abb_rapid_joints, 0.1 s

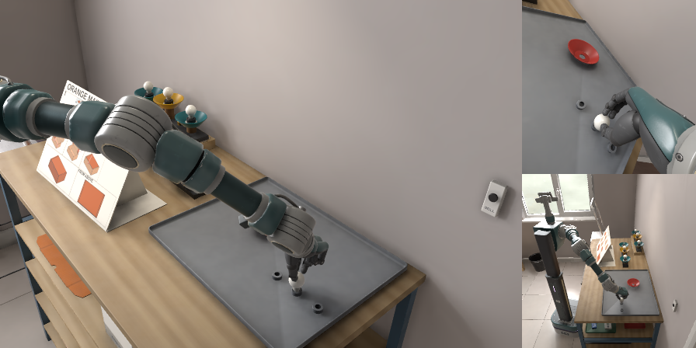R joints 80 144 -146 52 13 46 84, -263 -686 65, 1 0 -100, 60 -80 1, 15, tips 16 32 123, 24 61 123, 6 63 123, -10 41 57, -21 41 52. Torso joints 789. Base. Camera -915 -238 787, 76 -40 -52, -45 -89 3
MoveAbsJ [79.7,144.4,-145.7,52.1,13.1,46.0,83.8], vmax, fine, tool0;
g_MoveTo 15.5;
Set_thumb [15.6,31.9,122.5];
Set_index [23.7,61.2,123.5];
Set_middle [6.1,63.4,123.4];
Set_ring [-9.9,41.1,57.2];
Set_little [-21.4,40.6,51.9];
Set_torso [789.2];
Set_base [0.0,0.0,0.0];

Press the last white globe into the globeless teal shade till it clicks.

MoveAbsJ [72.9,145.6,-141.7,60.0,14.1,44.0,83.9], vmax, fine, tool0;
g_MoveTo 0.0;
Set_thumb [17.6,45.7,117.9];
Set_index [22.7,55.6,121.7];
Set_middle [6.0,55.4,120.5];
Set_ring [-10.5,41.5,56.7];
Set_little [-21.2,41.1,51.5];
